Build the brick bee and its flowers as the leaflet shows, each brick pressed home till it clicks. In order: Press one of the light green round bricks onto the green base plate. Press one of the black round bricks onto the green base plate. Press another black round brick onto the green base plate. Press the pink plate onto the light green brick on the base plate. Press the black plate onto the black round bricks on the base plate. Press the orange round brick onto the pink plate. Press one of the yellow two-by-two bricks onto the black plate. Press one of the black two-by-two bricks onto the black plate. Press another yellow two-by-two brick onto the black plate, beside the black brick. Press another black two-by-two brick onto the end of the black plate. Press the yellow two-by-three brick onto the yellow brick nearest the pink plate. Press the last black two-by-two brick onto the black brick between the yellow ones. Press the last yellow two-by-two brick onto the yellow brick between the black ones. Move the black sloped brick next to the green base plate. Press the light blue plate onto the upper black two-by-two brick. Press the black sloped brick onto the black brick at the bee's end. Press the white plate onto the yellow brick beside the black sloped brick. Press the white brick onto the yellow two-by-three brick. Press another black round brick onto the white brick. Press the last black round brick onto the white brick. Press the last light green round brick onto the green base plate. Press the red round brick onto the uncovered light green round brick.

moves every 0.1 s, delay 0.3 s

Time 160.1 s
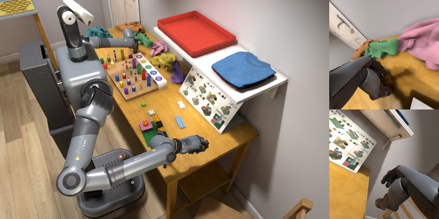C546 R537722403545588513585453524044t517516624i526577625m506577625r487540567e422679341 L440749658501600501493501400029t517475623i526430624m506430624r487460566e370686573

L501491500t503469490i499510497m500513496
L501484500t503473491i499512497m500512496r500500497
L500483500499500500500t503473491i499515496m500514495r500500497
L500486499t503474491m500515495r500500497
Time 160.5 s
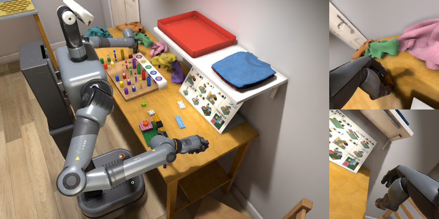C546 R537722403545588513585453524044t517516624i526577625m506577625r487540567e422679341 L440749658501600501493501400027t517473623i526430624m506430624r487460565e370685573

L500491500499500501500r500500497e499492503
Lt503474491i499514496m500514495r500500497
hold
Lt503476492i499513497m500513496r500499497
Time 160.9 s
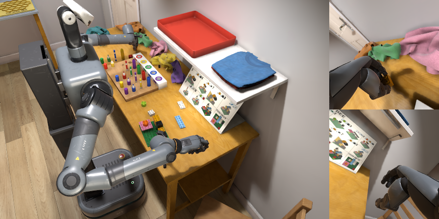C546 R537722403545588513585453524044t517516624i526577625m506577625r487540567e422679341 L440742658500600500493500400026t517473623i526431624m506431624r487460561e369682575

Lt503477492i499512497m500512496
R500497500e500497500 L500497500e500497500
R500491500e500491500 L500491500t503477493r500499499e500491500
R500484500e500484500 L500484500e500485500
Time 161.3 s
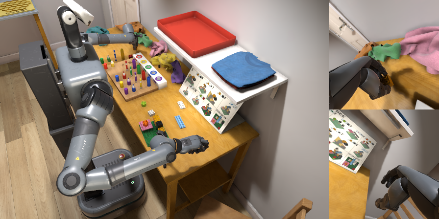C546 R537722403545588513585453524044t517516624i526577625m506577625r487540567e422679341 L440742658500600500493500400026t517473623i526431624m506431624r487459558e369681575

R500479500e500480500 L500479500t502478493i499511497r500499499e500480500
R500475500e500476499 L500474500m500511496e499477500
R500474500e500476499 L500474500e499476500
R500475500e500477499 L500476500t503479493e499477500
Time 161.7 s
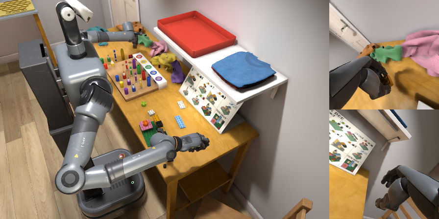C546 R537716403545588513585453524044t517516624i526577625m506577625r487540567e422675341 L440737658500600500493500400026t517473623i526431624m506431624r487458557e369678575

R500479500e500479500 L500479500e499479500
R500480500e500480500 L500481500e499480500
R500481500e499481500 L500482500e500481500
R500481500e500481500 L500481500e500481500
